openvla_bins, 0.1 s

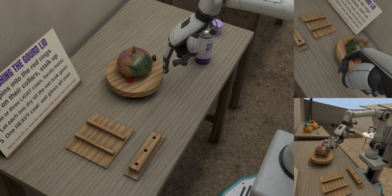R 155 -119 1390, 27 68 68, -95 6 32, 0, tips 46 111 134, 41 156 173, 8 57 91, -14 53 84, -31 53 77. Base. Camera 1920, 0 -67 -74

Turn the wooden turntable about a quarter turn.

119 134 135 128 128 128 0 128 128 128 128 128 128 128 128 128 128 128 128 128 128 128 128 128 128
